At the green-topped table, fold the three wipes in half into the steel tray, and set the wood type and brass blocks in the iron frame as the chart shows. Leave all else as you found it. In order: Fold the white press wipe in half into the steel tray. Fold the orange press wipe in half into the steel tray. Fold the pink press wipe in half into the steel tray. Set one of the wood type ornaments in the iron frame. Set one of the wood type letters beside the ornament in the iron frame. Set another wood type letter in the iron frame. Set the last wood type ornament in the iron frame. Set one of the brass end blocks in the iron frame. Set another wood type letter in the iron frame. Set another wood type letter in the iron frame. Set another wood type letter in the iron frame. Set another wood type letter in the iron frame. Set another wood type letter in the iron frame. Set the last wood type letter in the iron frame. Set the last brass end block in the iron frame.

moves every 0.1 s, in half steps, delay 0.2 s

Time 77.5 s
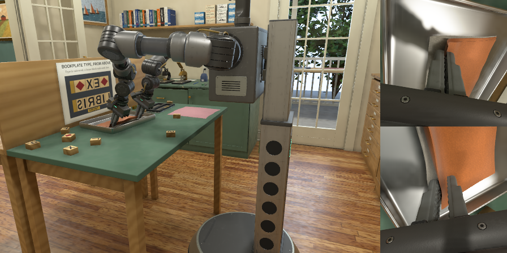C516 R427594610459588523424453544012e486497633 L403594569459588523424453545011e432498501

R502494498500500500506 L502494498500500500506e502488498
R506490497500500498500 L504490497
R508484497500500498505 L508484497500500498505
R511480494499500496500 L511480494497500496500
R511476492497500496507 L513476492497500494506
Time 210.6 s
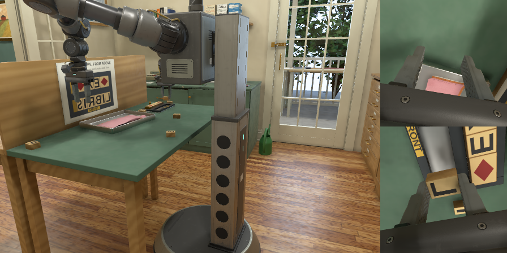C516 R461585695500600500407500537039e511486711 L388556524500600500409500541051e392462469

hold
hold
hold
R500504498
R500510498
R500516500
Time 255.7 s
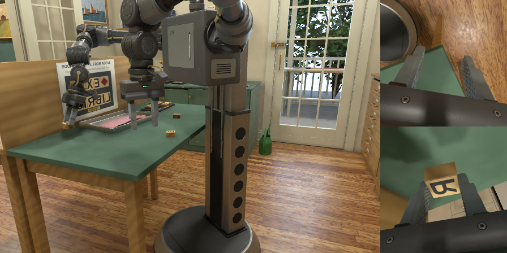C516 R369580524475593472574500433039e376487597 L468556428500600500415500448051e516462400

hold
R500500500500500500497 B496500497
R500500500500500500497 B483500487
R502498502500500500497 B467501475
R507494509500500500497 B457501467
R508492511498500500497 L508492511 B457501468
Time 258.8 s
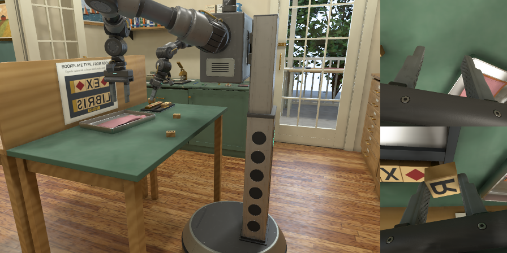C516 R440580661462593502495500400039e501487703 L428556524500600500406500533051e437462469

R500500498502500500497
R500500500500500500500
R502500500500500500497
hold
hold
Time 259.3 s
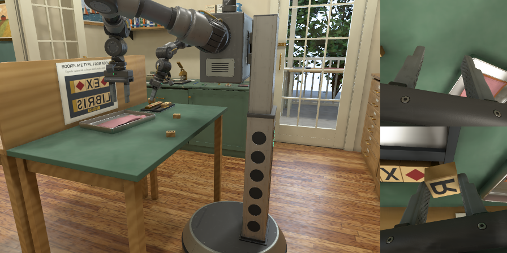C516 R440580661463593502495500400039e500487702 L428557523500600500406500533051e437462469

hold
hold
hold
R503500504500492500500
R505500505500484500500
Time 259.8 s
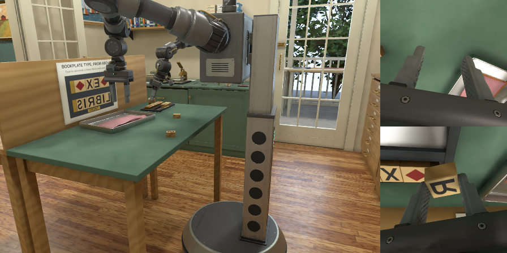C516 R440580661463593502495500400039e500487702 L428557523500600500406500533051e437462469

R510500511500472500500
R514502512500464500500
R516502514500458500500
R514502514498458500500
R514500514498458500500
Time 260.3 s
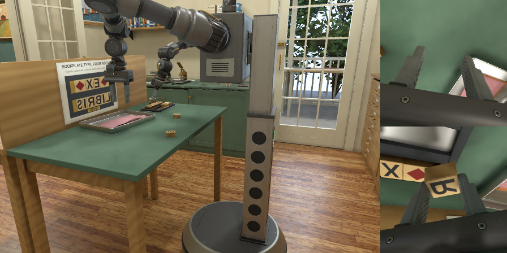C516 R442580663463593494518501402039e506488707 L428557523500600500406500533051e437462469

R514500514500460500500
R514500514500460500500
R514502514500460500500
R516502514500458500500e517492510
R516502516500458500500
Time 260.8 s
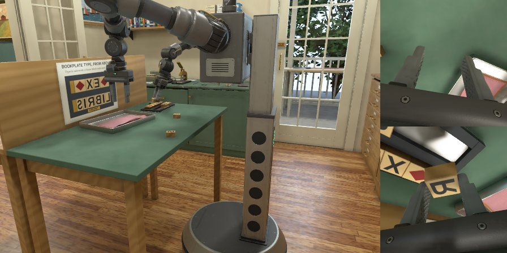C516 R446580666468593481551500414039e513488711 L428557523500600500406500533051e437462469

R516500516500458500500
R516504516500460500500
R517504518500460500500
R517506520500460500500
R517508524500458500500
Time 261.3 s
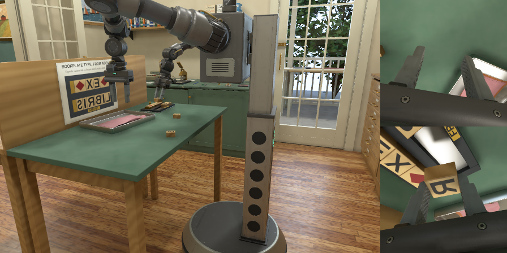C516 R449581670476593472577501436039e516487713 L428557523500600500406500533051e437462469

R518512526500460500500
R515514524500468500500
R513514518500478500500
R506510511
R503504504
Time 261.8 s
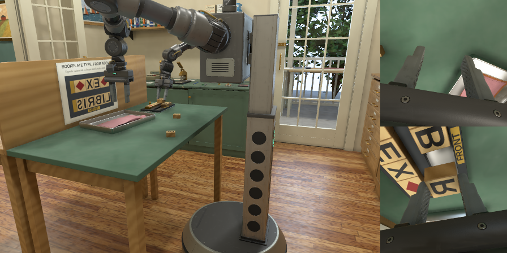C516 R453584676485593466592501461039e516487713 L428557523500600500406500533051e437462469

hold
hold
R500504500500500500497
R500512502500498500497
R500518502
R502522500
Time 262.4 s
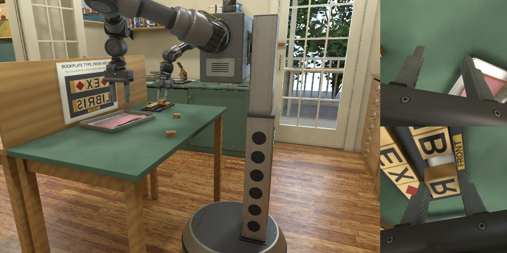C516 R453586676485593465593501463039e516488713 L428557523500600500406500533051e437462469

R500520500
R500516500
R500514500500500500497
R502514500
R500514500500500500497
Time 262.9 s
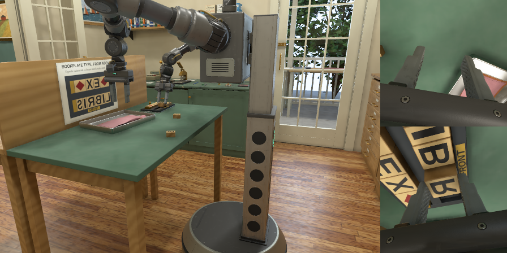C516 R454590676486593465593501463039e515491712 L428557523500600500406500533051e437462469

R500512500500500500497
R500510500500500500497
R502506502e504514503
hold
R503502504
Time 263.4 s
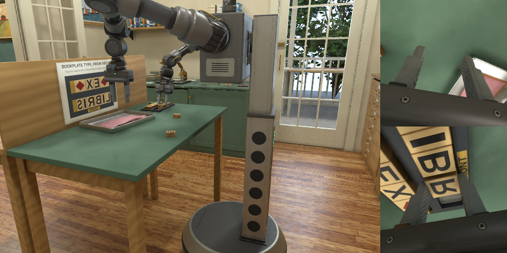C516 R454593677486593465593500463039e515493712 L428557523500600500406500533051e437462469

hold
R500502502
R500502500
hold
hold
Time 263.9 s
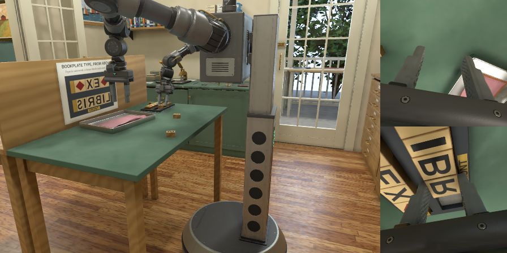C516 R454593677486593465593500463039e515494713 L428557523500600500406500533051e437462469

R500500500500500500497
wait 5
R500500500500500500510
hold
hold
hold
hold
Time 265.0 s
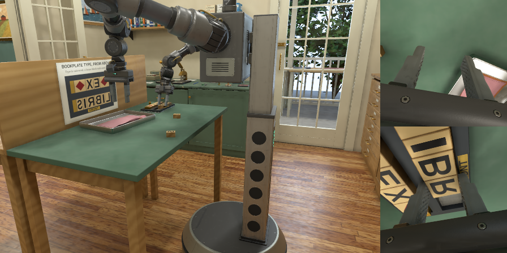C516 R454594677486593465593500463049e515494712 L428557523500600500406500533051e437462469

hold
R502490500
R502480500
R502466498
R503458492502498500500
R514462468506496497500
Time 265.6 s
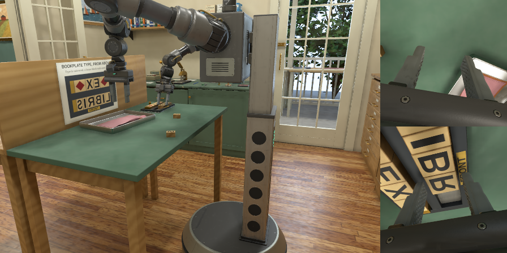C516 R454591677486593465593500463049e516493713 L428557523500600500406500533051e437462469

R525476444510494497500
R533492427513492494500
R536500421513490494503
R537504418513490494500
R537504418514490496500
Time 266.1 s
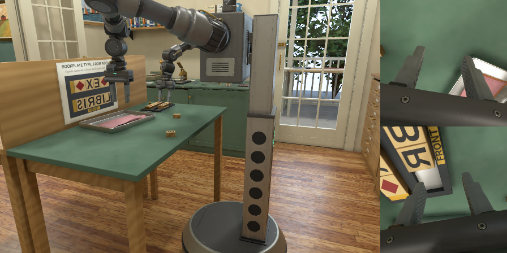C516 R460585664490596472595500468049e513488711 L428557523500600500406500533051e437462469

R537502418516490496500
R537502416516490496500
R536502419514490496500e432492441
R536504419514490496500e429488435
R537502418516490496503e423492422
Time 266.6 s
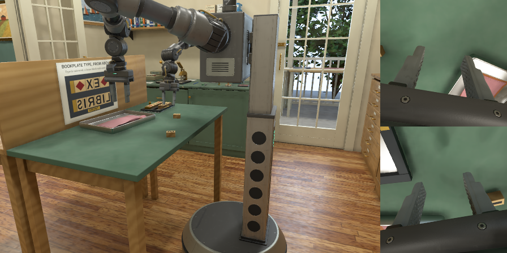C516 R469586644495599484597501476052e499487701 L428557523500600500406500533051e437462469

R539502418516490496500e421496410
R537504418516490496500
R534504421514492496500
R529502434512492498500
R522500451508494499500
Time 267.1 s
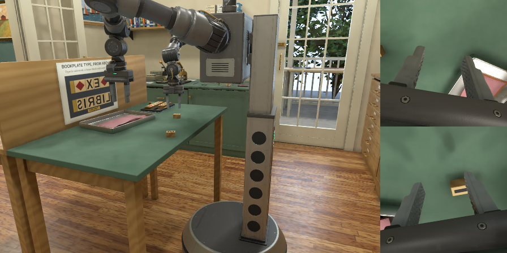C516 R477587625499600496599500484055e481486679 L428557523500600500406500533051e437462469

R513500474
hold
hold
hold
hold
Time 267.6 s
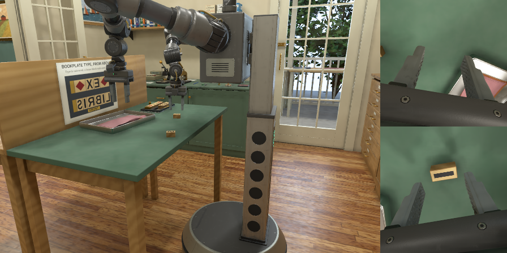C516 R480587618500600500599500487055e476486670 L428557523500600500406500533051e437462469

R500506498502502500500
R500514498502504500500
R502522498500506500500
R502528500500506500500
R502530500
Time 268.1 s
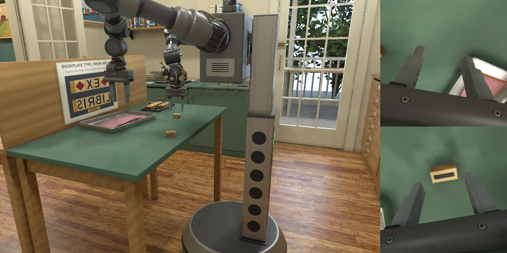C516 R480589618500600500599500484055e475488669 L428557523500600500406500533051e437462469

R500528500500502500500
R500522500
R500516500
hold
hold
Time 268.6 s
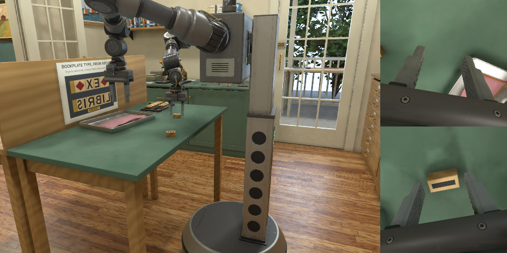C516 R480595618500600500598500482055e475494669 L428557523500600500406500533051e437462469

hold
R500500500500500500497
hold
hold
R500500500500500500497
hold
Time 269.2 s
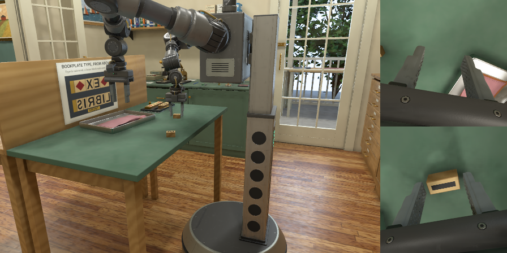C516 R480596618500600500598500482052e475494669 L428557523500600500406500533051e437462469

R500500500500500500497
hold
R500500500500500500497
hold
R500500500500500500497
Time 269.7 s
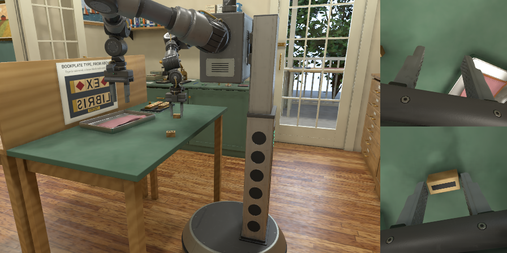C516 R480596618500600500598500482043e475494669 L428557523500600500406500533051e437462469

hold
R500498500500500500497
hold
R502500500500500500497
R502500500500500500497
R502500500500500500497
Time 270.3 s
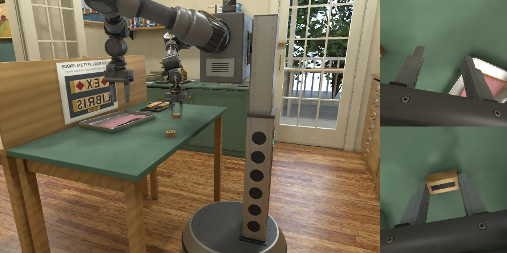C516 R480596618500600500598500482039e475494669 L428557523500600500406500533051e437462469

R500500500500500500497
R500500500500500500497
R500500500500500500497
R500500500500500500497
R500494500500500500497
R500486500500500500497
R500472502500500500497
R500462502500500500497
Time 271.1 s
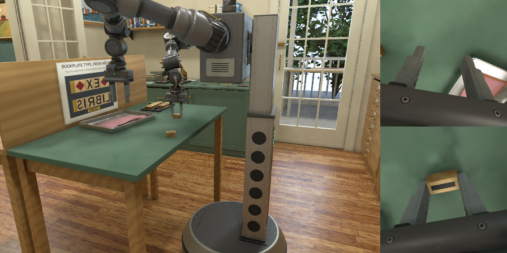C516 R480595618500600500598500482039e475493669 L428557523500600500406500533051e437462469

R495456511500502500497e508456511
R485456524500504500497e516454528
R472466548500506500497e526458545
R459480568500508500497
R454496581500508500500
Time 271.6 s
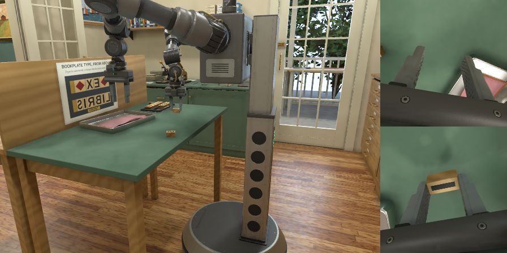C516 R479586621500600500598500481039e478484674 L428557523500600500406500533051e437462468

R451500585500510500500
R451500585500510500500
R451498585500510500500
R451498585500510502500
R453500583500510502500
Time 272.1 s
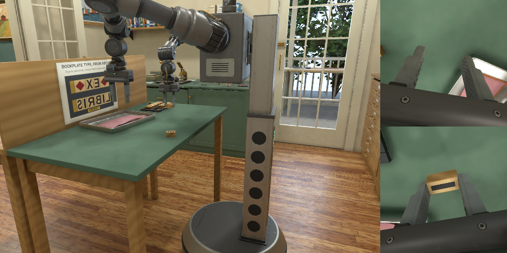C516 R467585640500600500596500473039e488482689 L428557523500600500406500533051e437462469

R453500583500510500500
R453500583500510500500
R456500577502508500500
R462506564502506502500
R472508546502504502500e500500500
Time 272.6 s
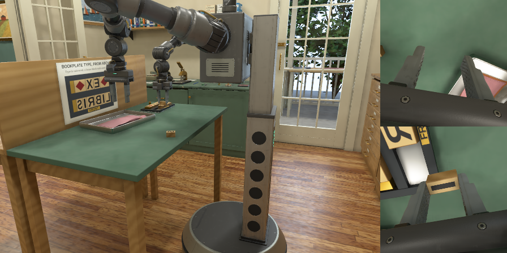C516 R456585660500600499594500465039e494482696 L428557523500600500406500533051e437462469

R484510528
R492506513500500500497
R499504504500500500497
hold
R500500500500500500497
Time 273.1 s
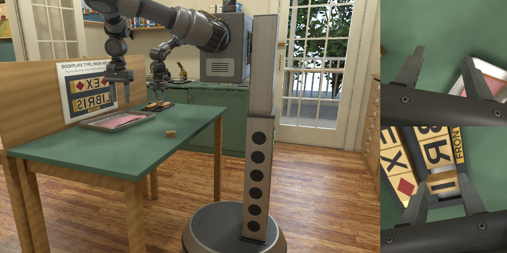C516 R450587669500600500593500463039e494483696 L428557523500600500406500533051e437462469

R500500500500500500497
hold
R500500500500500500497
R500498500500500500497
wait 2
R502506500500500500497
R502510500500500500497
R502516500
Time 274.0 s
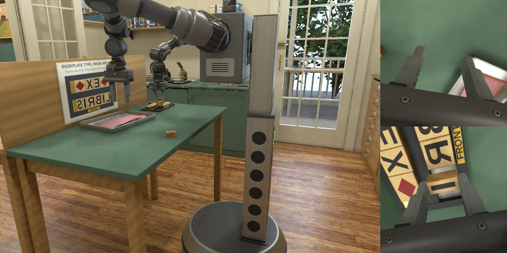C516 R450587669500600500593500463039e494483696 L428557523500600500406500533051e437462469

R500518500500500500497
R500518500500500500497
R500514500500500500497
R500514500500500500497
R502514500
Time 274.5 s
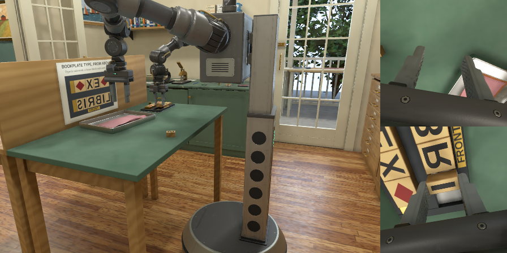C516 R451590669500600500593500463039e493485695 L428557523500600500406500533051e437462469

R502514500
R500512500500500500497
R500508502500500500497
hold
R503500504
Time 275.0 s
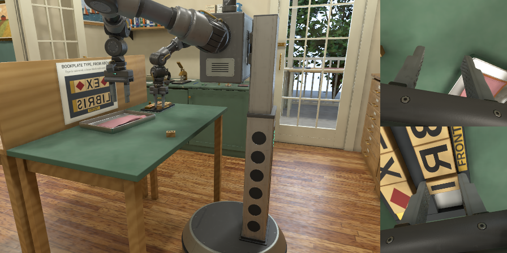C516 R451594669500600500593500463039e493488695 L428557523500600500406500533051e437462469

hold
R500502502
R500504502
hold
hold
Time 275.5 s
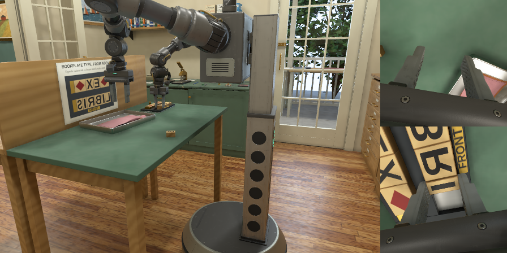C516 R451594670500600500593500463039e493488695 L428557523500600500406500533051e437462469

hold
R500500500500500500510
hold
hold
hold
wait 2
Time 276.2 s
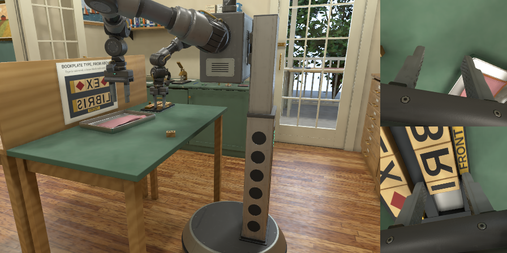C516 R451594670500600500593500463049e493488695 L428557523500600500406500533051e437462469

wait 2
R502480500
R501462496
R507448477500502500500
R516450451500504500500
R522466426500506500500
R527484412500508500500
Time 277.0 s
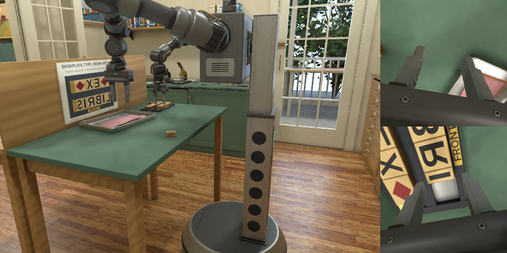C516 R452586666500600500593500462049e494483696 L428557523500600500406500533051e437462469

R528498407500508500500
R528502405500508500503
R530502405500508500500e461502453
R530500407500508498500
R528498407500508500500
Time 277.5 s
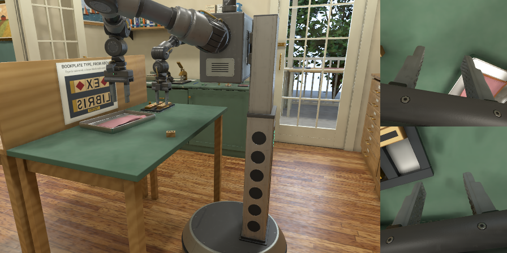C516 R458585646500600500590501457052e489483690 L428557523500600500406500533051e437462469

R528500405498508500500
R530502405498508500500
R530500407500508500503
R530500407500506500500
R528500407500506500500
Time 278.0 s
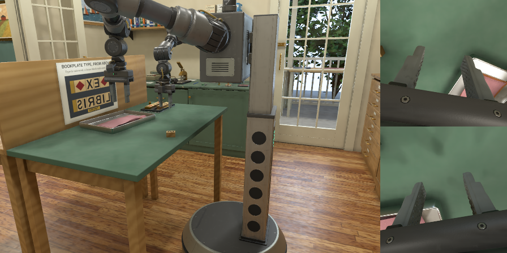C516 R465585623500600500587500450052e479484676 L428557523500600500406500533051e437462469

R530500405500508498500e467504416
R530500407500508500500e470502411
R528500407500508500500
R528502409500508500500
R524500424
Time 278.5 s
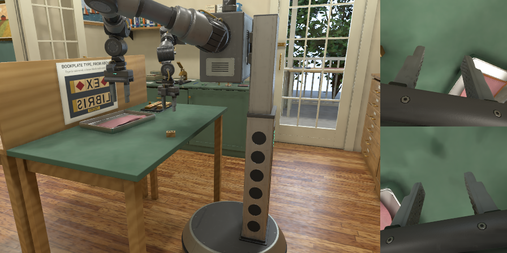C516 R472585601500600500584501445055e471486656 L428557523500600500406500533051e437462469

R519500445498504500500
R510500470
hold
R500500498500500500500
hold
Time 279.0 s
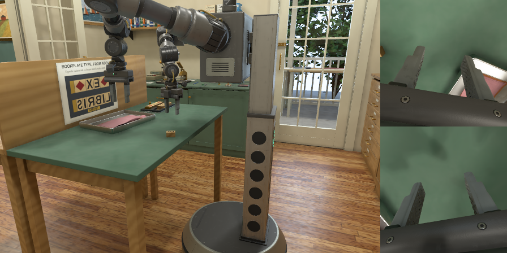C516 R476585587500600500581500442055e467488640 L428557523500600500406500533051e437462469

hold
B500500503
B500500512
R500498502 B500500526
R500498498 L502500498 B500500540
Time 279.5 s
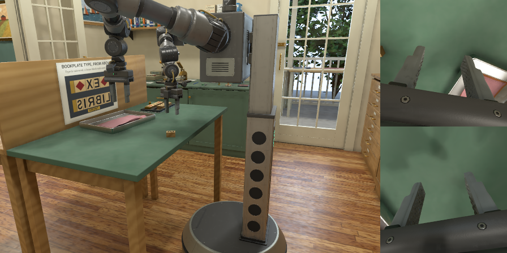C516 R476585586500600500582500443055e466488639 L428557522500600500405500532051e438462467

L501500494 B500500552
B500500563
B500500571
L502500500 B500500577
B500500579
